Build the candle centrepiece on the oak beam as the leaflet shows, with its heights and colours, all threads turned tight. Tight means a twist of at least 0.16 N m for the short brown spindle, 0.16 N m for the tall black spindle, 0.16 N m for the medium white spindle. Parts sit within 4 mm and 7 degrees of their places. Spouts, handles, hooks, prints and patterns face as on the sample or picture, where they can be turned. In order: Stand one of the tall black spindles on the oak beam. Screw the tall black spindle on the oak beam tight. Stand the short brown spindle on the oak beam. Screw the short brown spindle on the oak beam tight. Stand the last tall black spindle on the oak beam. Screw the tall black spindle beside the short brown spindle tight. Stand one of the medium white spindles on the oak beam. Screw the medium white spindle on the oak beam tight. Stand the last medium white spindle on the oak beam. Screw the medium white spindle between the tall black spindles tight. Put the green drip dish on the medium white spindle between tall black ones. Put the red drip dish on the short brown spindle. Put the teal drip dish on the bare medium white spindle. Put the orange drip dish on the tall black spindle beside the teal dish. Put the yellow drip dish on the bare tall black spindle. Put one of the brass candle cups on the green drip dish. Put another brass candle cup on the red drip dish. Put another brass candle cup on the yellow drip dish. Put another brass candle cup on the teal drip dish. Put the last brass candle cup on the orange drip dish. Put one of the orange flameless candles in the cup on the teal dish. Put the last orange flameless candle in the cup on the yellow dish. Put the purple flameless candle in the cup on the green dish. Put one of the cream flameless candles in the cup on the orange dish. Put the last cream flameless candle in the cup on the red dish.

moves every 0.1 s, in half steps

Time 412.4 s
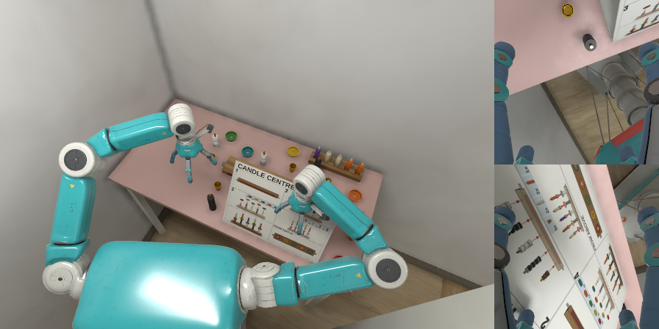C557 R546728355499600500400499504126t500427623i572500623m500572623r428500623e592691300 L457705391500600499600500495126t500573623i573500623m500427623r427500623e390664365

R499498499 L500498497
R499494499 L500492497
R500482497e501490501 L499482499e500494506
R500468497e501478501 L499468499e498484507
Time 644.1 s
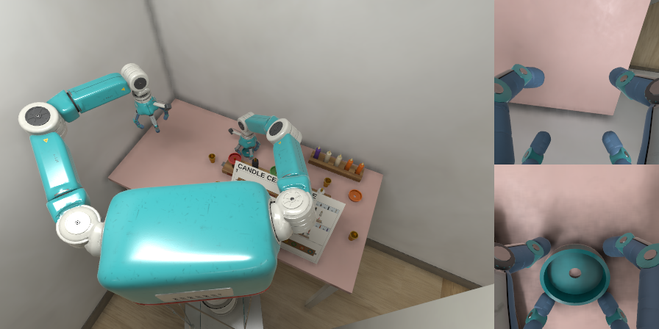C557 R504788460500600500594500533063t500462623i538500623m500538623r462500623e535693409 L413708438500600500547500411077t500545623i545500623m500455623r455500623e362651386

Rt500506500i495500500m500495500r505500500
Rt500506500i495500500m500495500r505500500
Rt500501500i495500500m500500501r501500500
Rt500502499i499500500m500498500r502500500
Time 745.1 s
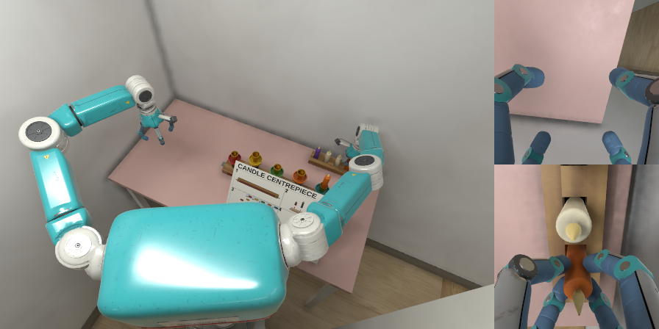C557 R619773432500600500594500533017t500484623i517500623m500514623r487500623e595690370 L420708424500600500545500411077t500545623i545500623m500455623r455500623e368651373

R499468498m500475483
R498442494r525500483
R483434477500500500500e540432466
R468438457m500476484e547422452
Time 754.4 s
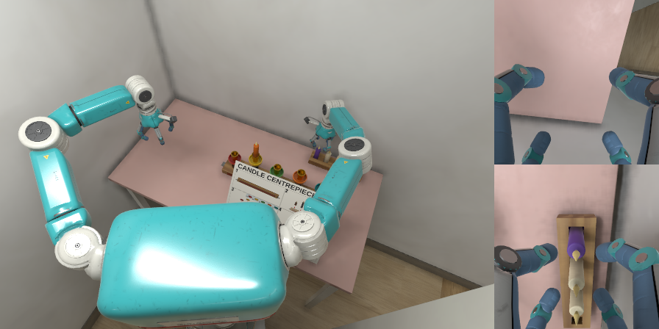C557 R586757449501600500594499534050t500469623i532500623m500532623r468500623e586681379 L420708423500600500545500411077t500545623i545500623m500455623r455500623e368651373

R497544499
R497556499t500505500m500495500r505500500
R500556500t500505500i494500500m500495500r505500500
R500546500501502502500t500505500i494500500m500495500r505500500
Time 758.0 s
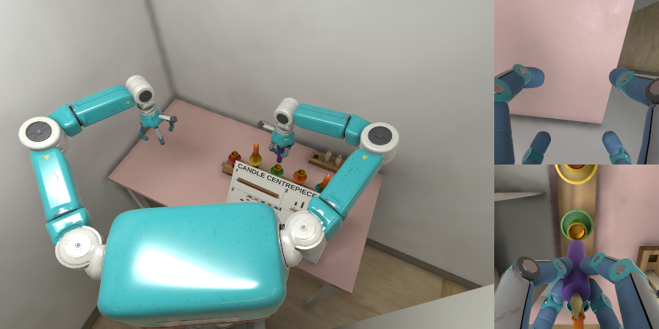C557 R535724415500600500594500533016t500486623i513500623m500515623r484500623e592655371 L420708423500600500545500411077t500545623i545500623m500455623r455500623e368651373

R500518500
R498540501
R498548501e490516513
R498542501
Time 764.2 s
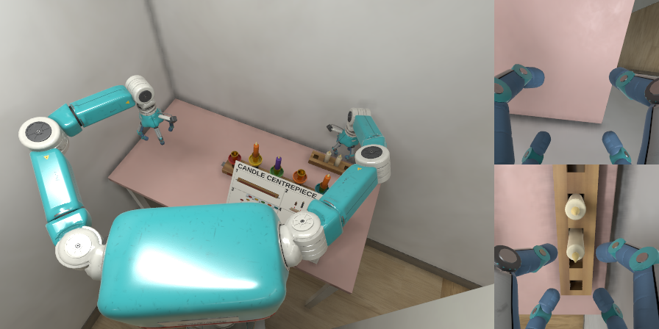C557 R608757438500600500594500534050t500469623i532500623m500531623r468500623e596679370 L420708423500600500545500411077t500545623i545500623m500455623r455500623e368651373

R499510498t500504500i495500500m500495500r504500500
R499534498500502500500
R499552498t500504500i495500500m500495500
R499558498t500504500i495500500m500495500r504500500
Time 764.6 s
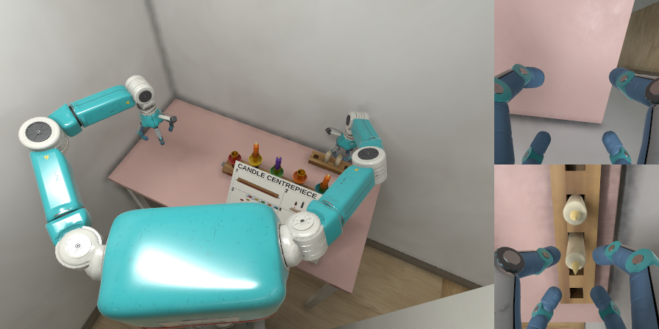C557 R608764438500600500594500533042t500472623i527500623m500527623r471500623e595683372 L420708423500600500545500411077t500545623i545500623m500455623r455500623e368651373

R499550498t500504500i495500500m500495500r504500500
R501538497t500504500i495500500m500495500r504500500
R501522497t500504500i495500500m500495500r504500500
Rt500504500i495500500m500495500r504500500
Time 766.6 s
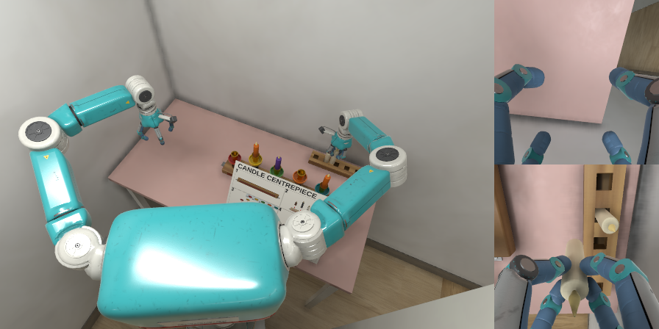C557 R596749430501600500594499533016t500484623i513500623m500514623r484500622e602670363 L420708423500600500545500411077t500545623i545500623m500455623r455500623e368651373

R428432448t500516491i477500486m500476485r521500488
R426434449t500518490i475500483m500474483r523500486
R425434447
R427434446t500515492i478500487m500478486r520500489
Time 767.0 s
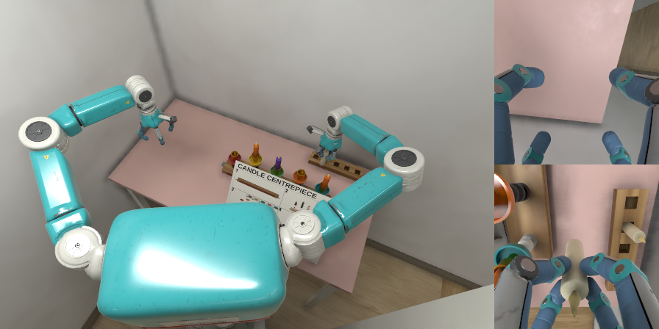C557 R580735419500600501594499533016t500484623i513500623m500514623r484500622e606661355 L420708423500600500545500411077t500545623i545500623m500455623r455500623e368651373

R427432446t500513493i481500489m500480488r517500491
R428434448497500499500
R429436450i482500489m500481489r516500491e496470491
R435442454
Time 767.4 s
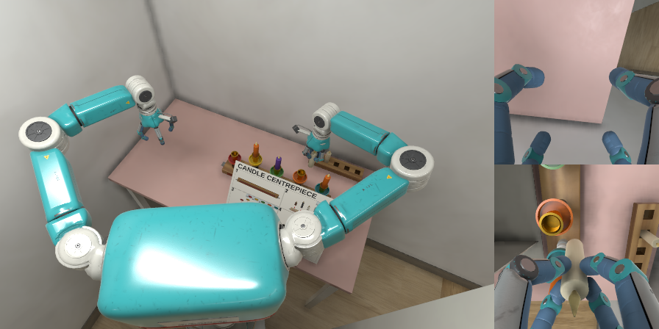C557 R564722408501600500594499533016t500484623i513500623m500514623r484500622e607655351 L420708423500600500545500411077t500545623i545500623m500455623r455500623e368651373

R446450460i481500489m500480489r517500491
R465466474m500481489r516500491
R486484488
hold
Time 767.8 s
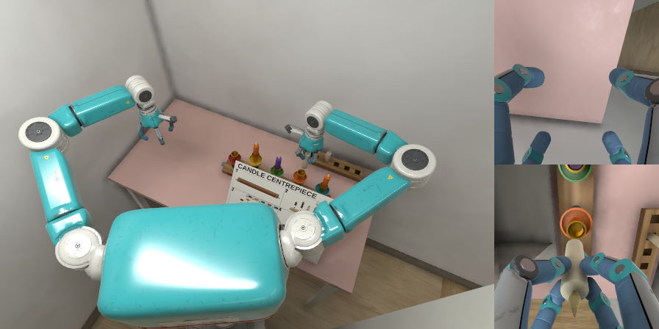C557 R558716404501600500594499533016t500484623i513500623m500514623r484500622e606652351 L420708423500600500545500411077t500545623i545500623m500455623r455500623e368651373

hold
R500502500i482499489
R496520502
R495540504
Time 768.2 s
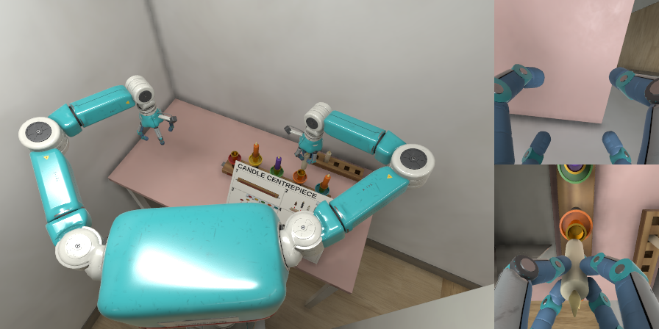C557 R557719405500600500594500533016t500484623i513500623m500514623r484500622e606653352 L420708423500600500545500411077t500545623i545500623m500455623r455500623e368651373

R497546503
R501542502
R500530500
R501520497
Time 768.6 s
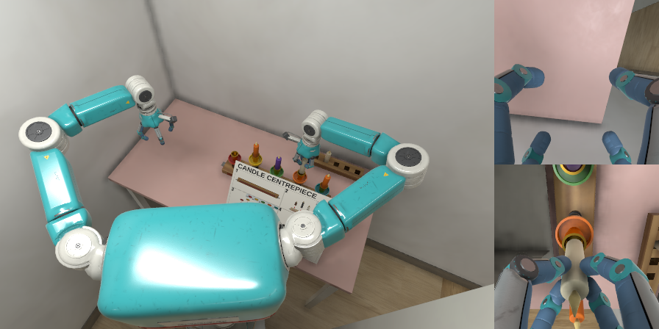C557 R557728405500600500594500533016t500484623i513500623m500514623r484500622e606656354 L420708423500600500545500411077t500545623i545500623m500455623r455500623e368651373

R499516498
R499516498
R501516497
R501514497
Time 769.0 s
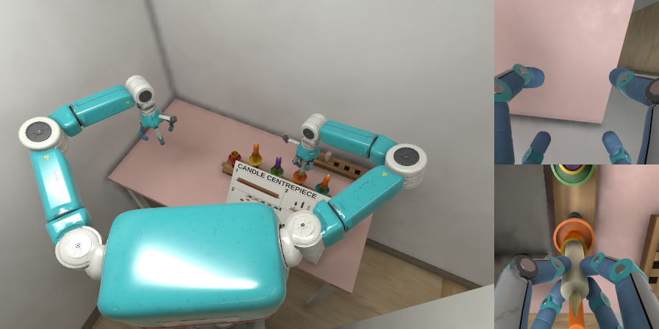C557 R557732405500600500594500533016t500484623i513500623m500514623r484500622e606657355 L420708423500600500545500411077t500545623i545500623m500455623r455500623e368651373

R499514498
R499514498
R502508499
Ri481499489m500480488r517499491
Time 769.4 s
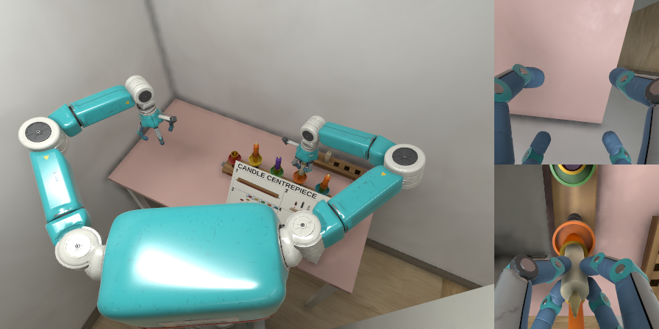C557 R557734405500600500594500533016t500484623i513500623m500514623r484500622e606658355 L420708423500600500545500411077t500545623i545500623m500455623r455500623e368651373

Rt500515491i479499487m500477486r520499489
Rt500517490i476499485m500475484r522499487
R500498500t500518490i475499485r523499487
Ri476499484m500474483r523499487
Ri476499484r523499487
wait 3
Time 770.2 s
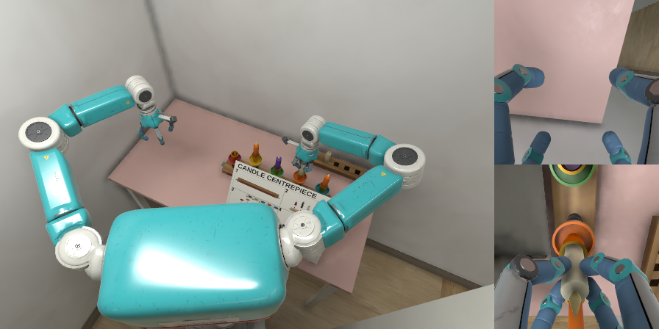C557 R557734405500600500594500533016t500485622i513500623m500514623r484500622e605658356 L420708423500600500545500411077t500545623i545500623m500455623r455500623e368651373

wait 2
Rt500517490i477499485m500475484r522499487
Rt500508496i488500494m500487494r511500495
R501502497t500499500i500500501m500500501r500500501
Rt500498500i501500500m500502500r499500500
R501504497t500497500i503500500m500503500r497500500
Rt500497500i503500499m500503499r497500499
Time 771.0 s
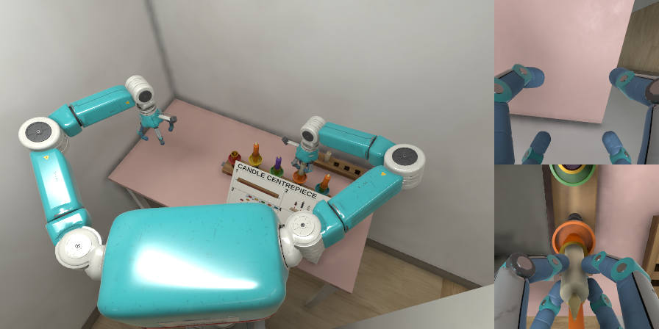C557 R557735405500600500594500533022t500481623i516500623m500516624r481500622e606659356 L420708423500600500545500411077t500545623i545500623m500455623r455500623e368651373

Rt500491500i512500499m500511499r491500500
Rt500488501i516500500m500515500r486500501
Rt500490500r489500501
hold
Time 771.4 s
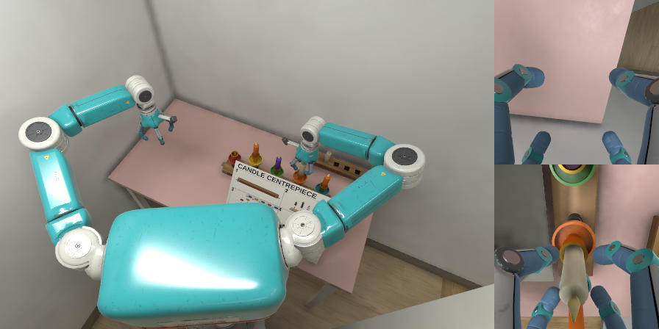C557 R557735405500600500594500533046t500470623i530500623m500529623r470500623e605659356 L420708423500600500545500411077t500545623i545500623m500455623r455500623e368651373

Rr498500500
Rt500499500
hold
R501480497
R501456497
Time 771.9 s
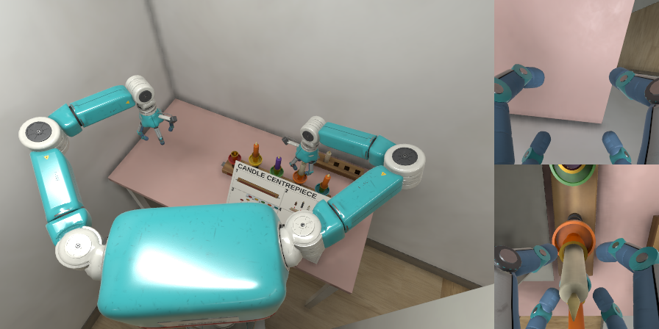C557 R557734405500600500594500533050t500469623i532500623m500531624r469500623e606658355 L420708423500600500545500411077t500545623i545500623m500455623r455500623e368651373

R500430500
R501412502
R508426525
R518466558
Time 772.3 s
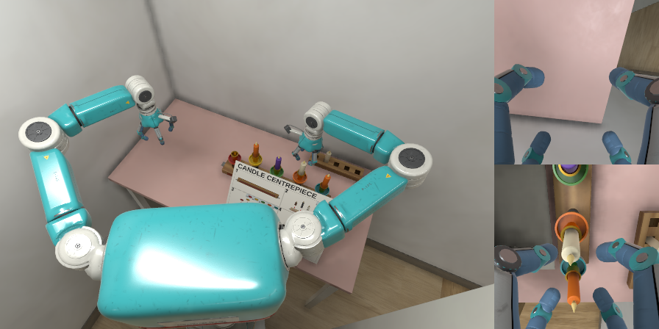C557 R558719406500600500594500533050t500469623i532500623m500531624r469500623e605654353 L420708423500600500545500411077t500545623i545500623m500455623r455500623e368651373

R523510579
R527542582
R533558573e477526543
R542560562503500501500
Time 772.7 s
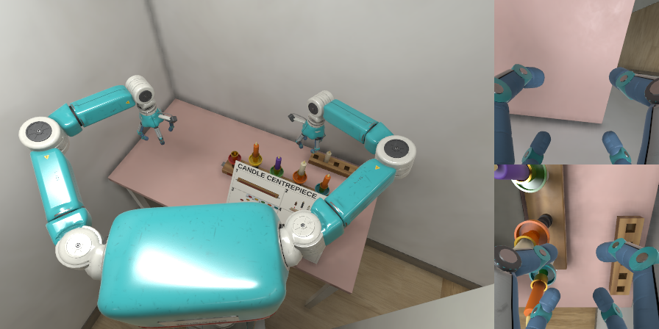C557 R564725424500600499594500533050t500469623i532500623m500531624r469500623e600658363 L420708424500600500545500411077t500545623i545500623m500455623r455500623e368651373

R552562556
R558564549
R564564542
R568562536
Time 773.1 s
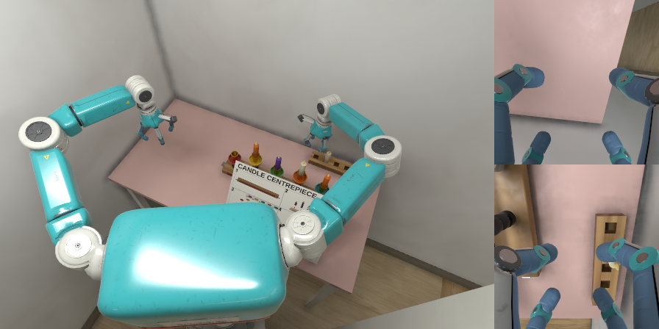C557 R576740436500600499594500533050t500469623i532500623m500531624r469500623e597667369 L420708424500600500545500411077t500545623i545500623m500455623r455500623e368651373

R570560531
R573560528
R567552524
R555542518
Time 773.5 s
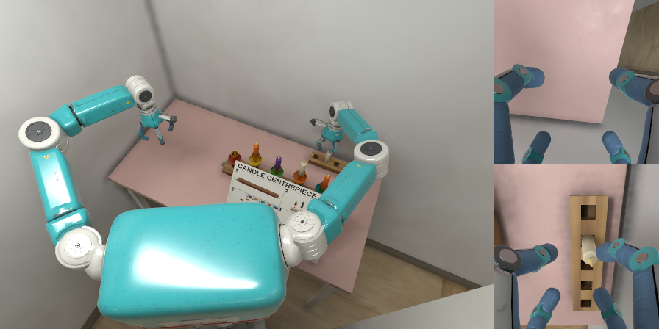C557 R590752441500600499594500533050t500469623i532500623m500531624r469500623e594677373 L420708423500600500545500411077t500545623i545500623m500455623r455500623e368651373

R535526511
R514508503
hold
hold
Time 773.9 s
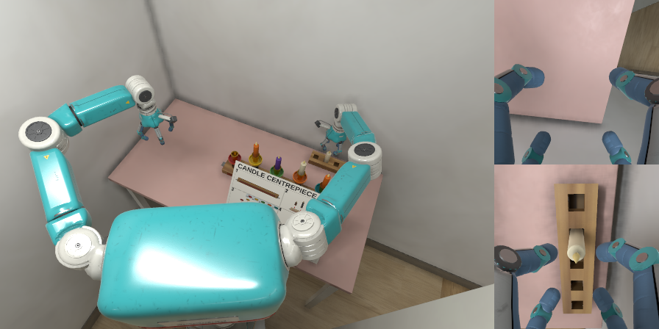C557 R596757444500600500594500533050t500469623i532500623m500531624r469500623e592681374 L420708423500600500545500411077t500545623i545500623m500455623r455500623e368651373

R501500497i499500500m500498500r501500500
R500520500501500502500t500505500i495500500m500494500r505500500
R499542498
R499554498t500505500i495500500m500494500r505500500
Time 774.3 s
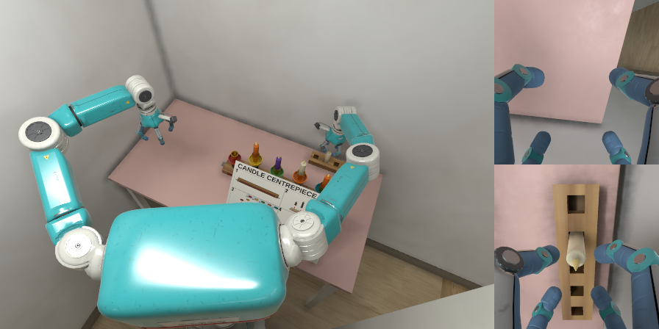C557 R596762443499600500594501533042t500472623i529500623m500528624r472500623e591684375 L420708423500600500545500411077t500545623i545500623m500455623r455500623e368651373

R502556499t500505500i495500500m500494500r505500500
R500546500t500505500i495500500m500494500r505500500e479528511
R499532498t500505500i495500500m500494499r505500500
R499512498t500505500i495500500m500494499r505500500
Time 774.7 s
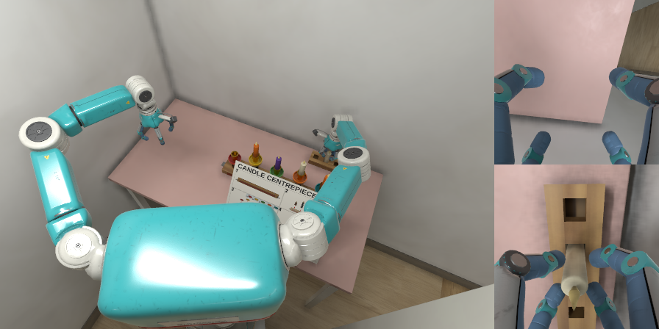C557 R596772444500600500594500533030t500478623i523500623m500521624r477500623e587690377 L420708424500600500545500411077t500545623i545500623m500455623r455500623e368651373

Rt500505500i495500500m500494500r505500500
Rt500505500i495500500m500495500r505500500
Rt500505500i494500500m500495500r505500500
Rt500505500i494500500m500494500r505500500
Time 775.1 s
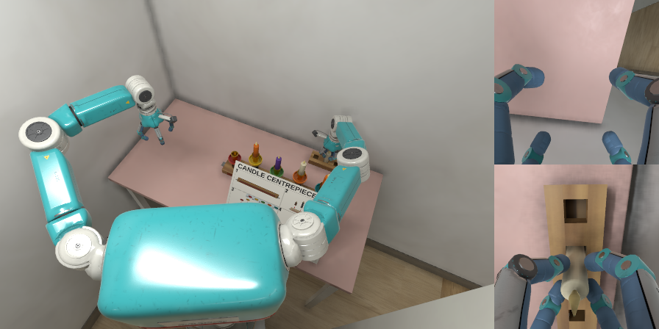C557 R596773443500600500594500533020t500483623i518500623m500516624r482500623e587690377 L420708423500600500545500411077t500545623i545500623m500455623r455500623e368651373

Rt500499500i494500500m500499500r501500500
R501498497i494500499
Rt500506498i494500497m500491496r508500497
Rt500513494i485500491m500482490r518500491
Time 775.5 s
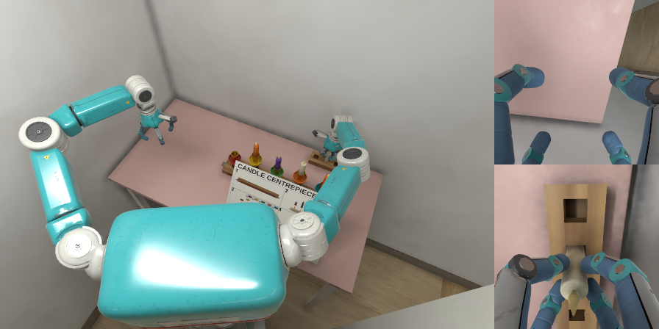C557 R596773443500600500594500533019t500483623i514500624m500516624r482500624e587690377 L420708423500600500545500411077t500545623i545500623m500455623r455500623e368651373

Rt500516492i481500488m500478487r522500488
R499494498t500514493m500479488
R499470498r520500489
R498442494i482500490
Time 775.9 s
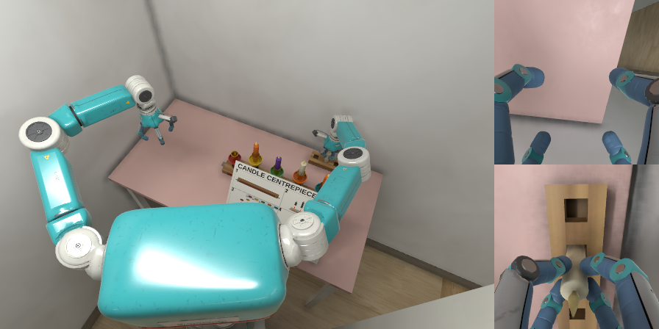C557 R596771443500600500594500533016t500485623i513500623m500514623r484500623e588689377 L420708424500600500545500411077t500545623i545500623m500455623r455500623e368651373

R481430476
R463430455
R443436453
R422444466t500516492i480500488m500477487r522500487
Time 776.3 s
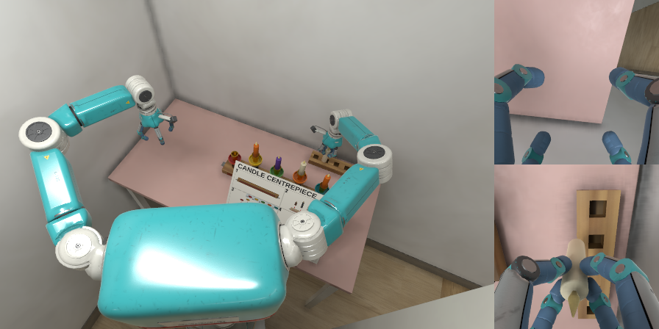C557 R589757437500600501594500533016t500485623i513500623m500514623r484500623e598676369 L420708423500600500545500411077t500545623i545500623m500455623r455500623e368651373

R408456487t500515492i482500489m500479488r521500488e492466508
R402464505t500514493i483500490m500480489r520500489
R399470517
R400472521
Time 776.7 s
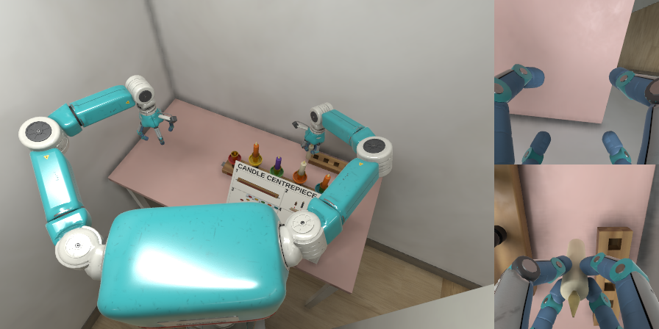C557 R571749436500600500594500533016t500485623i513500623m500514623r484500623e594671373 L420708424500600500545500411077t500545623i545500623m500455623r455500623e368651373

R399472524
R401472523
R400470521e438490544
R399470517
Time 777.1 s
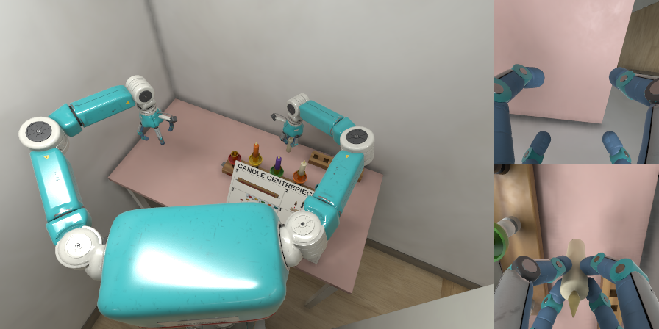C557 R546743442499600500594501533016t500485623i513500623m500514623r484500623e582670382 L420708424500600500545500411077t500545623i545500623m500455623r455500623e368651373

R401468512
R399466508500500500500
R402464501
R401462492
